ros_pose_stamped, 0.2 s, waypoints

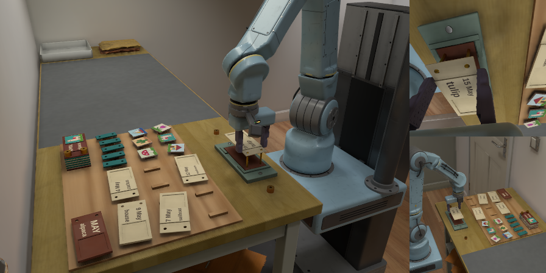R 356 105 848, 1 0 -100, 100 1 1, 57. Camera 714 749 1247, -34 -83 -45, -92 38 -1
pose: {position: {x: 0.3555, y: 0.1050, z: 0.8476}, orientation: {x: 0.703, y: 0.712, z: 0.005, w: 0.002}}
gripper: {position: 0.0573}

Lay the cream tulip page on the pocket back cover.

pose: {position: {x: 0.3554, y: 0.1050, z: 0.8425}, orientation: {x: 0.703, y: 0.711, z: 0.004, w: 0.002}}
gripper: {position: 0.0526}
